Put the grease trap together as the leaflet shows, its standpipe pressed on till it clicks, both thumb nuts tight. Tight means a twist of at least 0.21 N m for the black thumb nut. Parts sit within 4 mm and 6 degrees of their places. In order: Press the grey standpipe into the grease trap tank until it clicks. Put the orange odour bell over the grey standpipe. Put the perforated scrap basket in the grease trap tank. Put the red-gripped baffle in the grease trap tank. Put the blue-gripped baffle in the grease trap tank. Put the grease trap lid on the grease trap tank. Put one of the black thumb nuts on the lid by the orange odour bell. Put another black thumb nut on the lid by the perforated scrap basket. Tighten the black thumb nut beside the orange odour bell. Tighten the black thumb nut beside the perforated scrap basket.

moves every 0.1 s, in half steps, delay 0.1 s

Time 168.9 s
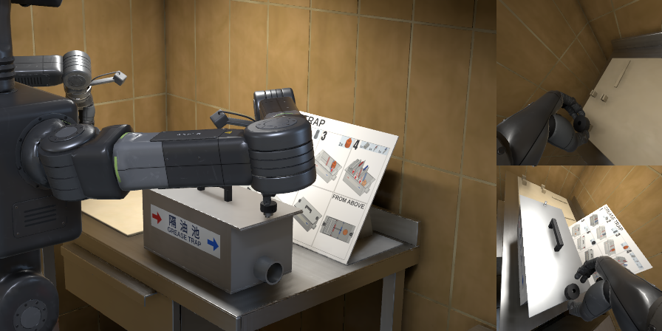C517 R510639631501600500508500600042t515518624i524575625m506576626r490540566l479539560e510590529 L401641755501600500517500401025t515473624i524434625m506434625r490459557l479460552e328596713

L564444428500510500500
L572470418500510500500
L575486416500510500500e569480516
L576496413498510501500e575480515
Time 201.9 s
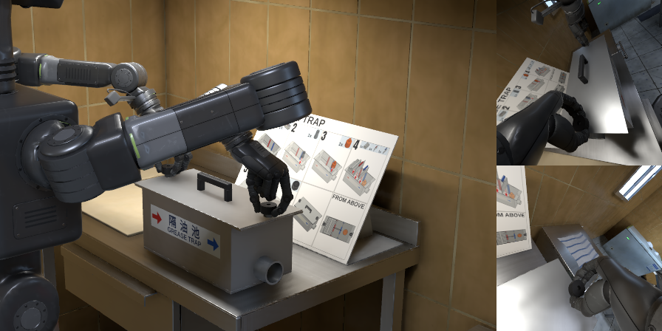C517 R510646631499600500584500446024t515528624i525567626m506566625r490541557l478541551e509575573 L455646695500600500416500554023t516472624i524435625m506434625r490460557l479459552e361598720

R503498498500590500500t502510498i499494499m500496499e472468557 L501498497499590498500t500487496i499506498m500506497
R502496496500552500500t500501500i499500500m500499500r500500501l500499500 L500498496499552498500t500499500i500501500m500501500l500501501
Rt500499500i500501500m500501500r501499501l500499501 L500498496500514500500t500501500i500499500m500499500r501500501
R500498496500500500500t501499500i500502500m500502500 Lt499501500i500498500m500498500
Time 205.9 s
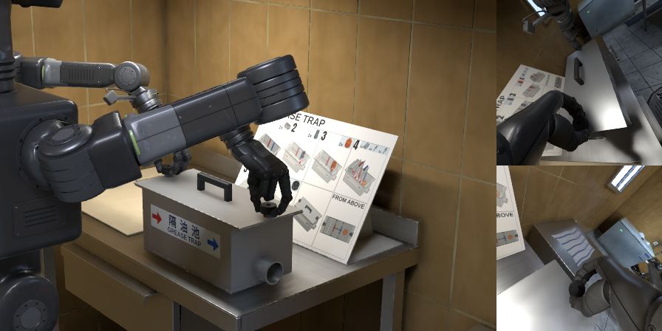C517 R510646631499600500582501442024t515527624i524567626m506566625r490542557l478541551e509575572 L455646695500600501418500557023t517472624i524434625m506433625r491459557l479460552e360597720

R501496497500564500500 L501496497497566499500e549522496
Rt503517495i498490497m500494498r500501499
Rt504521494i498488497m500492497 Lt498477492m500512496r500498499l500499499
Rt505524492i498487496m500491496
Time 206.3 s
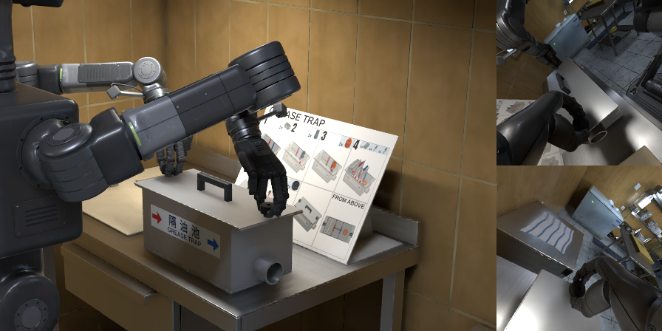C517 R510646631499600500555500416024t514527624i524566626m506566625r490543556l478542551e506572580 L455646695501600499445501584023t516472624i524434625m506433625r490458556l478459551e368602720

R500498496t504520494i498489497m500493497 Lt498478493i498510497
Rt502510498i499495499m500497499 Lt499489497i499505499m500506498r500501500
Rt499500500i500501500m500501500 L502498496501498502500t501500500i500499500m499500500l500501501
R500498496500498500500t500499500i500501500 Lt501501500m500499500
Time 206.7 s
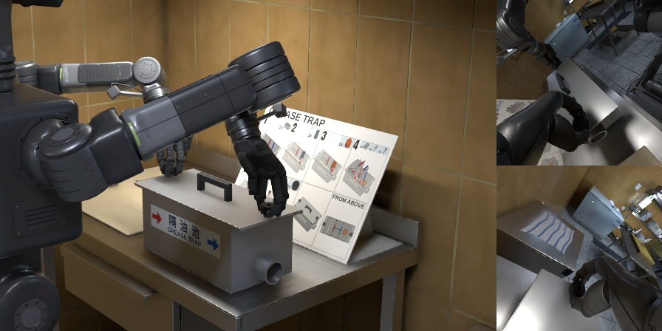C517 R510646631500600500555500417025t515526624i524567626m507566625r490543556l478542551e506572580 L455646695500600499445500583025t516473624i524434625m507433625r490458556l478459551e368602720

R501498497500496500500t500499500i500502500m500502500 L501498497500496500500t501501500i500498500m500498500
R501498497500470500500t500499500i500502500m500503500 L499498498500470500500t500501500i500498500m500498500
R501498497500430500500t500497500i500503500m500504500e502482468 L498498497500430500500t500502500i500497500m500497500
R498498497500406500500t500496499i500504499m500504500r500499502l500499501 L498496497502406499500t499504500i500496500m500497500r500500503l500500502e443466502
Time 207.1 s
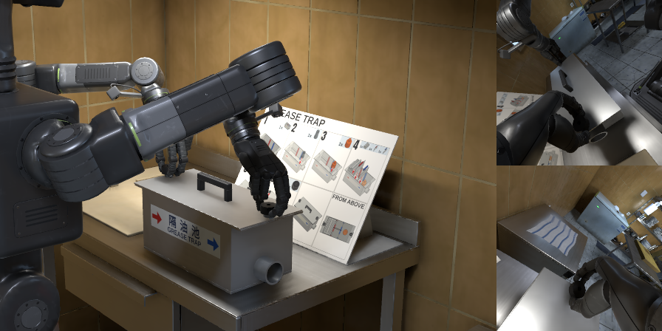C517 R510646631499600500566500425030t515524625i524569626m507569625r490543556l478542551e506571579 L456646695500600500433500575029t517475624i524431625m506431626r490458556l478459551e367602720

R497496495500406500500r500498506l501498505 L497496495502406499500r500501503l501501503
R498496497502412499500t500498500r500499504l500498504 L500496496499412498500t499502500r500501507l501502504
R501500497503416501500t501500500i499501500r500499507l501499506 L502498496499414498500l501501505
R502500499501416502500e509506424 L502498496500416500500t499500500r500500503e503470498
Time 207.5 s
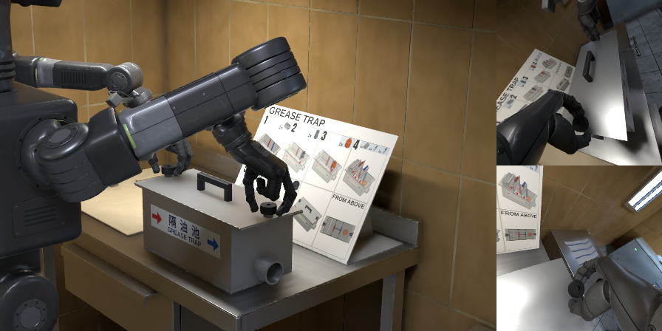C517 R510646631500600500599500487037t514520624i524572625m507572625r490541561l478540555e508569564 L455646695500600500401500513036t516479624i524428625m507428626r490460562l478461556e356595720

R501498497500416500500r500499505l501499504 L501498497500416500500r500500502l500499503
R498498497500412500500r500500502l500500502e505514412 L499498498500410500500r500500502l500500502
R498498497502406499500 L499496498500402500500
R499498498502402499500e498526405 L501496497500400500500r500500502e578482494
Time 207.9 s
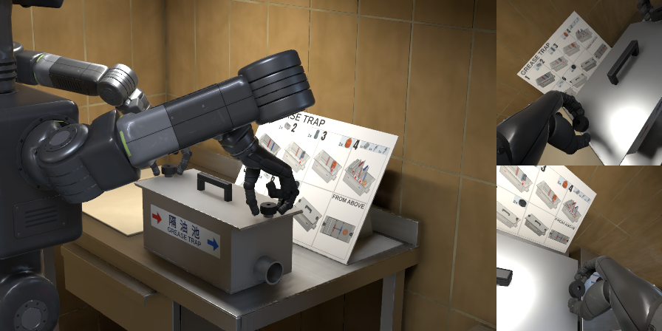C517 R510646631500600499588501548036t515521624i523573625m507572625r490540566l479539559e510572547 L455646695500600499412500452036t515479624i524428625m507428626r490460565l478461559e363591719

R501498497501404502500 L501496497502402499500
R501498497501406502500 L500498500501406502500
R499498498501416502500e493518450 L500498500501414502500e586490480
R499498498501424502500 L497498499501422502500
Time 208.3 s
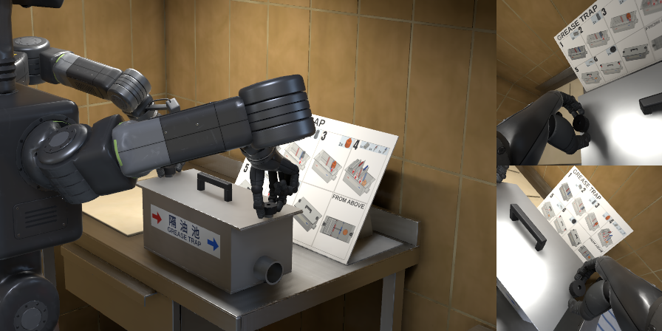C517 R510646631500600499547501588036t515521624i523573625m507572625r490540566l478539559e509576535 L456646695501600500452500412036t515479624i524428625m507428626r490460566l478461559e376589718

R498496501502430499500i500499500m500499500e504530479 L497498499501428502500t500498500i500501500m500502500e566488474
R500496500502452499500t500506500i500494500m500496500 L497500499501452502500t500495500i500505500m500506500e545484482
Rt500509500i500491500 L497498499t500495500e522476486
Rt500504500i500496500m500496500 Lt500495500i499505500m500506500e504482495
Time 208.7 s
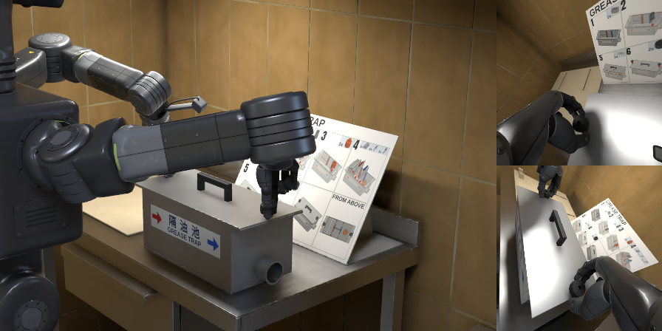C517 R511646631501600499509500600031t515524624i523570625m507570625r490540566l478539559e509580531 L456646695500600501491501400030t515476624i524431625m507431626r490460566l478461559e389587714

R494498499500504500500t500503501i500502500m500496501e501506497 L494498499498504501500t500496500i499505500m500500499e496482498
R494498499500526500500t500498500m500496500e502512499 L496498498498526501500i499501500m500503499e480486505
R494500499500552500500t501507498i500494499m500498499e506522501 L496500498500552500500t501487496i499506498m499508497r500500498l501500499
R497498499500568500500t502517495i499488498m499493497r500500497l501500498e509524511 L497498499499568498500t501478492i499511496m499513495r500500497l501500497
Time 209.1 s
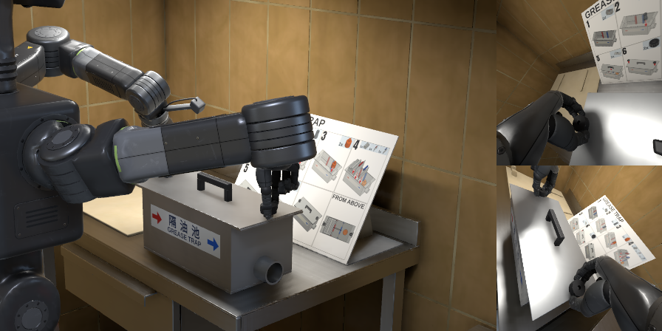C517 R511646631500600500520500598029t515526625i524571625m507568626r490540566l478539559e509581530 L456646695500600500480500402026t516473625i524432626m507432626r490460566l478461559e388583713

R497500499500582500500t503526491i498484496m499488495e516534523 L497498499499580498500t501475491i499514496m499515494e421518525
R498498501500596500500m499487495r500500497l501500497 L497498499500594500500r500500497
R498498501499604498500i498485496m500487495r500500497 L497498499500602500500r500500497l501499498
R500498500499604498500t503524492l500500498 L497498499499604498500l501499498
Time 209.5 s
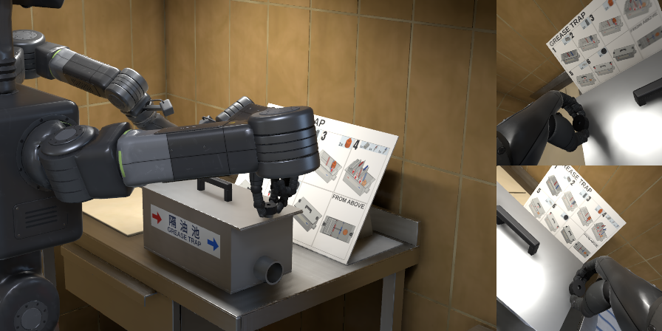C517 R510646631499600500577501563024t515528624i524567625m506567625r490540562l479540556e513586539 L456646695499600500423500436023t516472624i524434625m505433625r490460562l479461556e368587718

R500498500499602498500r500500497l500500498 L497498499499602498500r500500497l500500498e423514508
R499498498499594498500t503525491r500500497l500500498e501474598 L499498498499594498500l500500498
R499498498499586498500 L499498498499586498500r500499497l500500498
R501498497497584499500i498487496m499489496r500501497l500501498e493486584 L499498498499582498500
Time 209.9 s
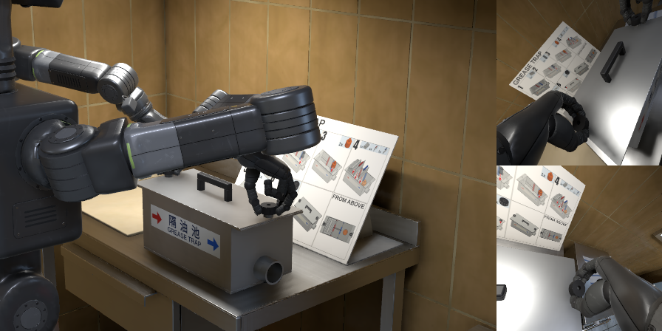C517 R510646631500600500600500510024t514528624i524567625m507567625r490540559l479540554e513583553 L456646695500600500400500490023t516472624i524434625m505433625r490460559l479460554e359589719

R501498497498582501500e487478578 L501498497500582500500t501477492m500513495l500499498
R501498497498580501500t504524492l500501498e478458572 L501498497500580500500r499499498e518548506
R501498497498586501500e471452572 L501498497500586500500e534570502
R501498497499596498500t504522493i498489497m500491497r499501499l500501499e470460570 L499498498500598500500t501477492i498510497m500511496r499499499l500499499
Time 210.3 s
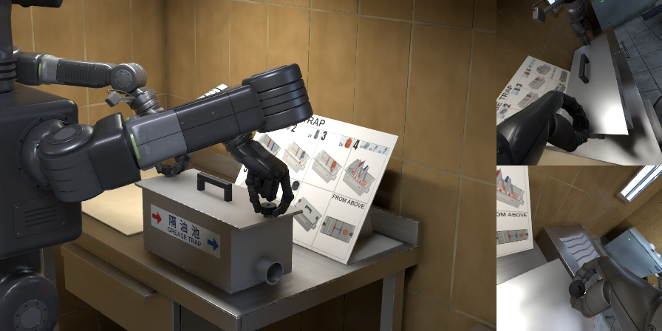C517 R510646631499600500585501448024t514528624i524567625m506566625r490541557l478541552e509576572 L456646695500600500414500552023t515472624i524435625m505434625r490458557l479459551e360598720

R501498497499594498500t503514496i499493498m500494498r500501499e472470562 L500498496500594500500t500485496i499507498m500508498r500499500
R501498494500558500500t500503500i500498500m500499500r500500501l500500501 L500498496499560498500t500497499i500502499m500502499r501500500
R501498494t500499500i500501500m500501500r500499501l500499501 Lt500501500i500499500m500499500l500501501
Rt500499500i500502500m500501500 L500498496502502499500t500501500
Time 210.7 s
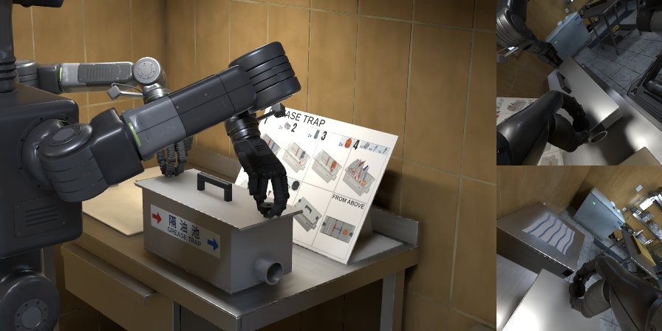C517 R510646631500600500556500417027t513525625i524567626m506567625r490541557l478541552e506572580 L456646695500600499445501583026t516474624i525434625m505433625r491458556l478459551e368602720

R498498497500484500500t500500499i500503500m500502500 L498498497503484501500t500501500i500498500m500498500
R499500498500446500500t500499500i500503500m500503500 L499498498501446502500t500501500i500497500m500497500r499500500
R501498497500412500500t501496500i500504500m500504500r500500502l501500501e504482457 L499498498500412500500t500504500i500495500m500495500r499501502l501500502
R498498497500404500500r500500504l501499504 L498496497500402500500t500505500r500503503e444468501
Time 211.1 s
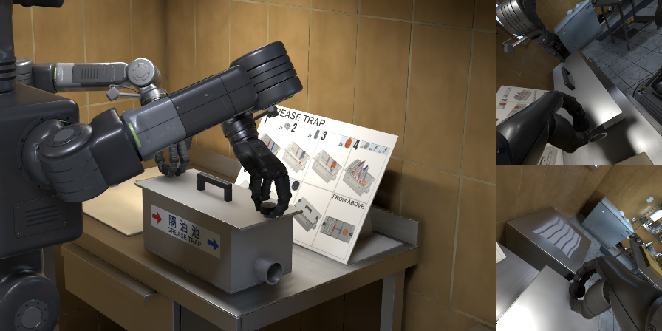C517 R510646631499600500573500432031t514524624i524570626m507570625r490541557l478541552e506571578 L456647695499600500426499568030t515476624i524431625m505431625r490458557l478459552e365601720

R498496497500410500500t501498500r500499504l501499503 L499494494499410498500t500503500m501498500r500501506l501501505
R499498498500414500500r500498503 L500496496499414498500r500500504
R502500499500416500500r500499503l500500502 L501500497500416500500r500500503l500500503e496474500
R501498497503416501500i499500500e506506419 L502498499500416500500r500500502l500500502
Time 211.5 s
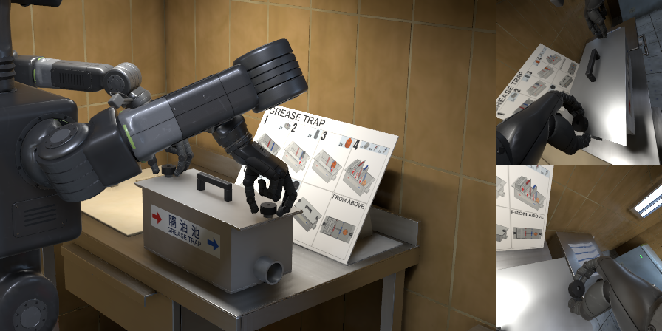C517 R510646631500600499600500496036t515521624i524572625m507572625r490539562l479539556e509569563 L455646695500600500400500505036t515479624i524428625m506428625r490460562l479460557e356594720

R500498496503412501500r500500502 L501496497502412499500r500500502l500500502
R498498497500406500500r500500502l500500502 L501496497502404499500r500500502e550480497
R498496497500402500500 L501496497500400500500r500500502
R501498497501404502500r500501501e496526409 L502498499500400500500l500501501
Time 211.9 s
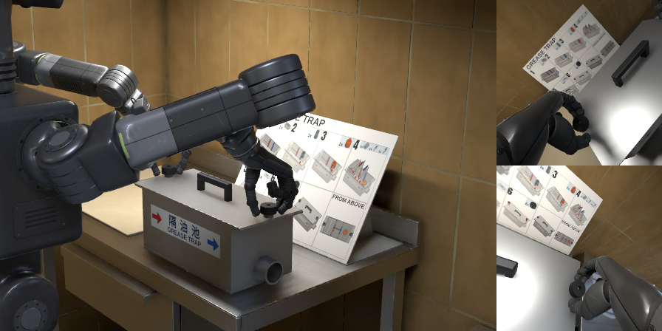C517 R510646631500600499587501550036t515521624i523572625m507572625r490539565l478539558e510571549 L455646695500600500413500451036t515479624i524428625m506428625r490460565l479460559e361591720

R501498497503406501500r500501501l501500501 L500498500501404502500
R499498498503412501500 L499498498501412502500
R499498498501420502500e495516465 L497498499501420502500e581492479
R500498500501428502500e501524478 L497500499501426502500
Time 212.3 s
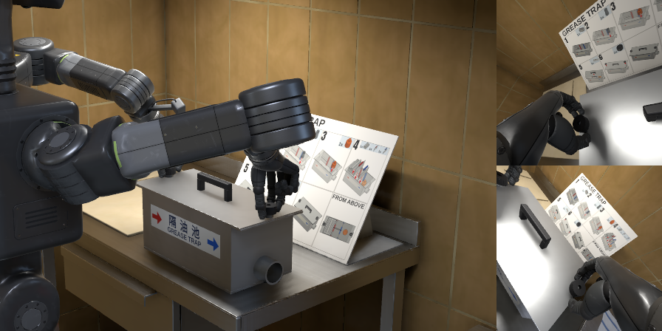C517 R510646630500600499534501594036t515521624i523572625m507572625r490540566l479539559e509577532 L456646695501600500465500406036t515479624i524428625m506428625r490460566l478461560e382589716

R499496503503444501500t500505500i500495500m500495500 L497498499501440502500t500495500i499504500m500505500e556480477
R498498501502470499500
Ri500495500m500495500 Li500504500m500505500e509476492
Rt500504500i500499500m500495500 Lt500496500i500504500m500501500
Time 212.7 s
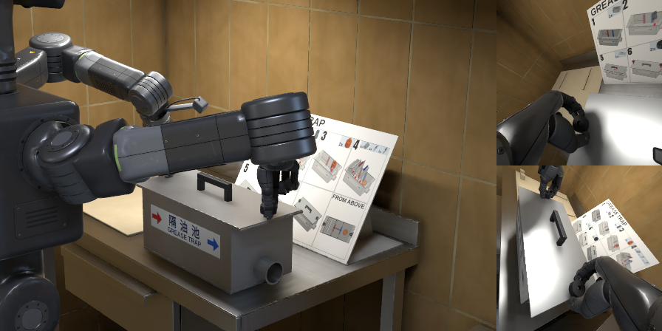C517 R511646631501600500509500600028t515525624i524569626m507568625r490540566l479539559e509580531 L456646695500600501491501400029t516475624i524431625m506431626r490460566l478461560e389586713

R496498498500516500500t500504500m499500500e502510496 L496498500500516500500t499496500i500504500e487480498
R496500498498542501500t501503499i500497499m500498499e505520497 L497500499498542501500t499501500i499500500m500502499
R496500498498562501500t502512497i499491498m500493497r500501498l500500499e509526506 L496498498498562501500t500492498i499504499m500506498r500500499l501500499
R497498499500574500500t503520493i498486496m500487495r500500497l500500497e513532520 L494500499500576500500t501482494i499509497m499511496r500500497l501500497e429522525
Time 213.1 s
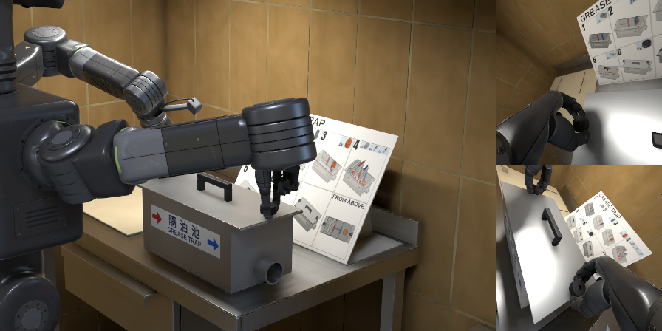C517 R510646631500600499532501595026t514528624i524569626m506568625r490540566l479540559e510583531 L456646695500600500468500405027t516474624i523432625m506432625r490460565l479461559e383583715

R497498499499590498500t503523492i498484495m499485494e518530541 L497498499499590498500t502474491i499514496m499514495
R497498499499602498500t503523492r500500497 L497498499499600498500r500500497l501500497
R498496501501606497500m499487495r500500497l501500498 L497498499499604498500r500500497l501499497
R500496500502604499500l501501498e510478600 L497498499499602498500e418514508
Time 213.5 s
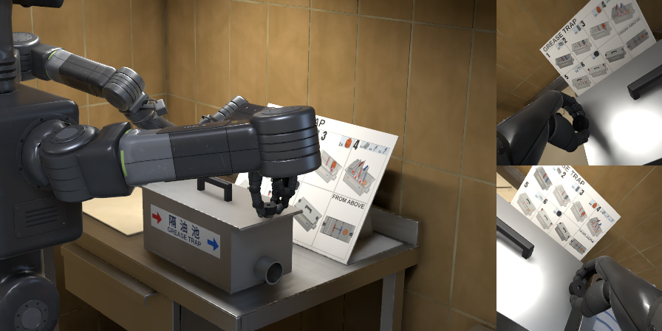C517 R510646631500600499584501554023t515528624i524567625m506566625r490540562l479540556e513586542 L456646695499600500416499446024t516472624i524433625m506433625r490460562l479461556e365588719

R499496498500596500500t503524492i498486496r500500497l500501498e502474599 L497498499499596498500i498513496r500500497l500500498
R499496498499588498500l500500498e497470594 L499498498499588498500r500500497l500500498
R501496497499582498500r500501497l500500498 L499498498499584498500
R501498497500582500500e490484576 L499498498499582498500
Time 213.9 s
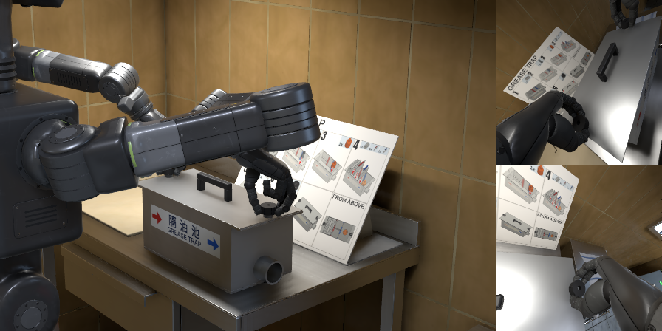C517 R510646631500600500600500494023t515528624i525566625m506565625r490540559l479540553e513582560 L455646695499600500400499506024t516472624i524433625m506433625r491460558l479460553e357590719

R501498497498582501500t503523492i497488497m500490496l500501498e482468574 L501498497499580498500r499499499l500499499e510542505
R501498497498582501500r499501498e476458571 L501498497502582499500e526564505
R501498497499592498500e471458572 L501498497500594500500
R500498496500600500500t502522493r499501499l500501499e466456570 L501498497500602500500t501475491r500499499l500499499e566546497
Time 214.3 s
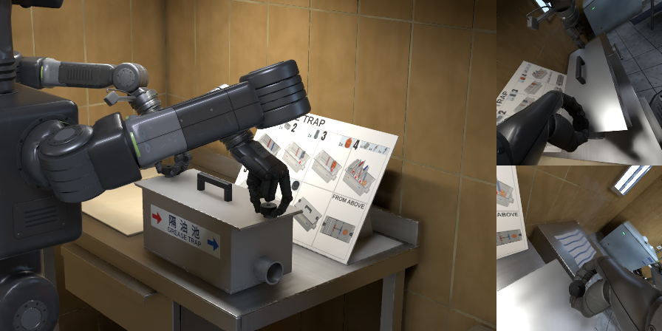C517 R510646631500600500579500439023t515528624i524567625m506565625r490541556l478541551e509575574 L455646695500600500420500560024t516472624i524434625m506433625r490460557l479459552e362599720

R500496496500574500500t502521493m500491496r500502499e472466550 L501498497499576498500
R500496496500536500500i499488496 L500498496499536498500
Lt500475491r500498499
Rt502519494i499489497m500491497
